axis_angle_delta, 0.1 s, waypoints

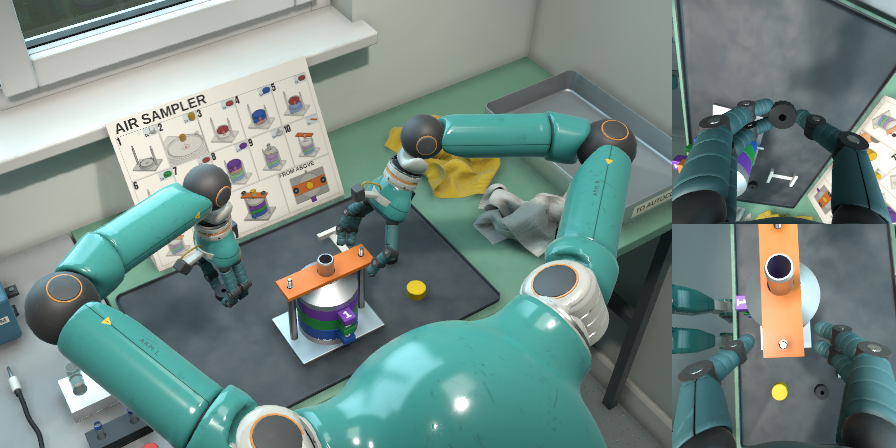R 427 -122 158, 0 50 -86, 100 -1 -1, 65, tips 0 -42 145, 12 40 146, -12 41 146. L 499 108 130, 2 0 -100, 97 25 1, 23, tips 0 20 145, 12 -20 147, -12 -19 146. Base. Camera -433 431 1222, 62 -36 -70, -52 -85 -1

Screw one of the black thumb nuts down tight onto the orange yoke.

right position: 0.0 0.0 0.1; rotation: -1.00 -0.03 -0.03 0.5; thumb: 0.0 0.0 0.0; index: 0.0 0.0 0.0
left position: -0.3 -0.4 3.1; rotation: 0.01 0.05 1.00 9.0; gripper: 0.8; thumb: 0.0 -0.9 -0.3; index: 0.0 0.8 -0.2; middle: 0.0 0.7 -0.2
base: 0.0 0.0 0.0
